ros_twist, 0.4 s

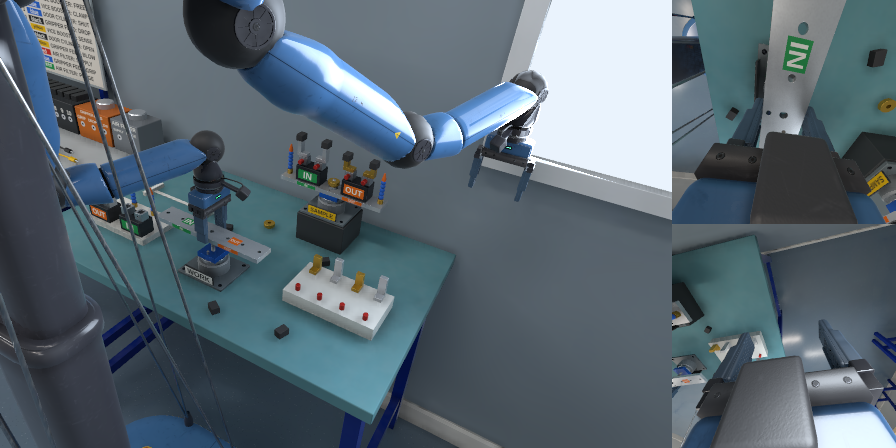R 625 -511 318, 0 0 -100, 0 -100 0, 94. L 339 75 121, 0 1 -100, 100 0 0, 56. Base. Camera -370 -573 779, 77 34 -55, 46 -88 10

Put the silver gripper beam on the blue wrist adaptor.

right_twist: {linear: {x: 0.000, y: 0.000, z: 0.000}, angular: {x: 0.00, y: 0.00, z: 0.00}}
right_gripper: {position: 0.094}
left_twist: {linear: {x: 0.000, y: -0.004, z: -0.005}, angular: {x: 0.00, y: 0.00, z: 0.01}}
left_gripper: {position: 0.046}
cmd_vel: {linear: {x: 0.000, y: 0.000}, angular: {z: 0.000}}
